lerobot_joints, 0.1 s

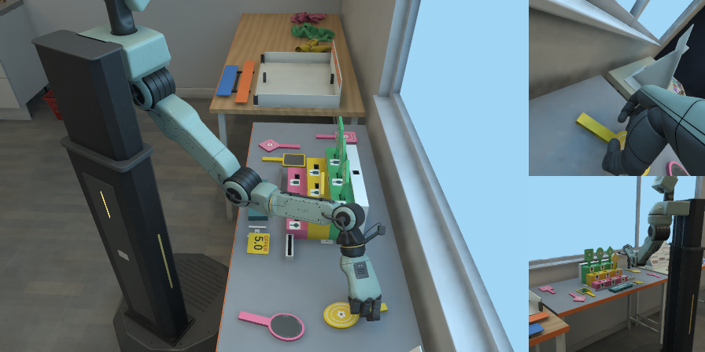R joints 90 46 57 -28 -77 48, -3 -765 29, -2 -3 -100, -74 -67 4, 21, tips 22 29 129, 23 84 130, 8 52 89, -13 48 79. Torso joints 508. Base. Camera -670 -868 994, 66 41 -63, 52 -85 -1
{"j1.pos": 89.9, "j2.pos": 46.5, "j3.pos": 57.1, "j4.pos": -28.5, "j5.pos": -76.6, "j6.pos": 47.7, "grip.pos": 18, "thumb_x.pos": 22.2, "thumb_y.pos": 28.6, "thumb_z.pos": 128.7, "index_x.pos": 22.6, "index_y.pos": 84.3, "index_z.pos": 130.5, "middle_x.pos": 8.2, "middle_y.pos": 52.3, "middle_z.pos": 89.3, "ring_x.pos": -13.3, "ring_y.pos": 48.2, "ring_z.pos": 79.5, "t1.pos": 508.2, "forward.pos": 0.0, "left.pos": 0.0, "turn_left.pos": 0.0}

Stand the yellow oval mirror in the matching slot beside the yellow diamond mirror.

{"j1.pos": 89.9, "j2.pos": 46.3, "j3.pos": 57.0, "j4.pos": -28.5, "j5.pos": -76.3, "j6.pos": 47.9, "grip.pos": 18, "thumb_x.pos": 22.3, "thumb_y.pos": 28.4, "thumb_z.pos": 128.7, "index_x.pos": 22.7, "index_y.pos": 83.9, "index_z.pos": 130.1, "middle_x.pos": 8.2, "middle_y.pos": 52.2, "middle_z.pos": 89.4, "ring_x.pos": -13.2, "ring_y.pos": 48.4, "ring_z.pos": 78.8, "t1.pos": 508.1, "forward.pos": -0.1, "left.pos": 0.0, "turn_left.pos": 0.0}
